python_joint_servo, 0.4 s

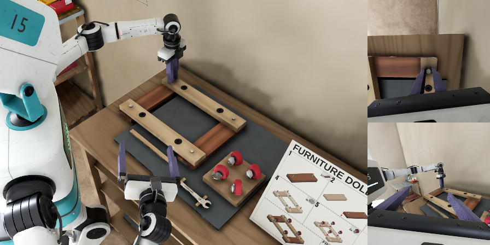R joints 11 57 -8 133 -55 47 -33, 353 -68 255, 15 99 -7, 94 -16 -29, 128. L joints 87 47 -84 54 -94 92 134, 576 438 61, 0 0 -100, 80 60 0, 21. Torso joints 296. Base. Camera 247 -741 1076, 21 65 -73, 95 -30 1
right.servo_j([0.190, 0.988, -0.141, 2.318, -0.964, 0.817, -0.572])
right.gripper.move(0.128)
left.servo_j([1.516, 0.823, -1.458, 0.947, -1.643, 1.606, 2.335])
left.gripper.move(0.021)
torso.move(0.296)
base.move(0.000, 0.000, 0.000)

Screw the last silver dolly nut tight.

left.servo_j([1.516, 0.823, -1.458, 0.949, -1.643, 1.607, 2.352])
left.gripper.move(0.016)
